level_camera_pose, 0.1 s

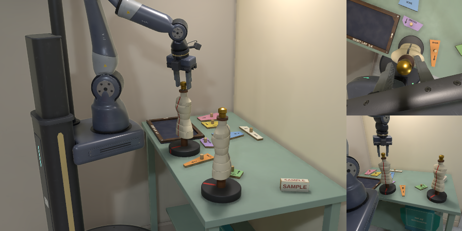R 32 351 1456, 8 98 21, 80 6 -60, 42. Base. Camera 638, -1 31 95, 100 2 0
R508588614508598521580506440042 B500500500

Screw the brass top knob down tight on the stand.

R508588614502600507579503439042
